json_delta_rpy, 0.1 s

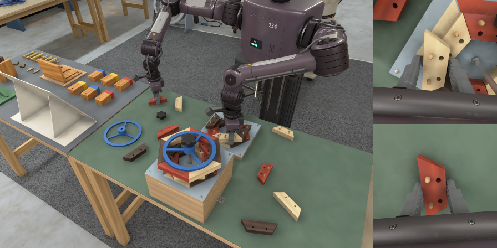R 473 -367 16, 0 0 -100, -44 -90 0, 33. L 461 105 51, 0 0 -100, -70 -71 0, 42. Base. Camera 1103 593 822, -49 -58 -65, -73 68 -5

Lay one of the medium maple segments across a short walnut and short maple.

{"right": {"position": {"x": -0.2, "y": 0.1, "z": 0.7}, "rotation": {"roll": -0.5, "pitch": 0.0, "yaw": 0.0}, "grip": 0.00}, "left": {"grip": 0.42}}
